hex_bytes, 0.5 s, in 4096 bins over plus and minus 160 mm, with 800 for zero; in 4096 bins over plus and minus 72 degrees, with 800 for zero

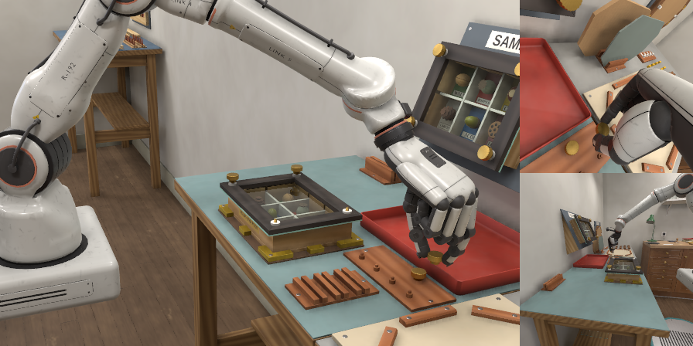R 296 474 965, 0 100 -1, 79 0 -61, 8, tips 22 46 176, 22 88 178, 10 64 89, -14 59 80, -31 59 72. Base. Camera 555, 0 33 94, 100 -1 0

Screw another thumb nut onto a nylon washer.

9A039A683800800800FFF7F382D7FA8057CF7F58008008007F58137F6800800800800800800
